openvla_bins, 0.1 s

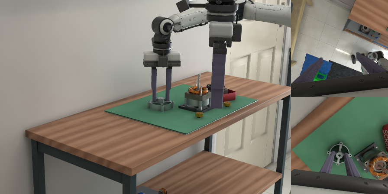R 56 0 1762, -1 96 29, 99 -2 11, 37. L 161 -8 1096, -2 96 28, 13 -28 95, 128. Base. Camera 1343, 2 -96 -28

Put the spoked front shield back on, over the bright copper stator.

128 128 128 127 127 128 73 128 128 128 128 128 128 255 128 128 128
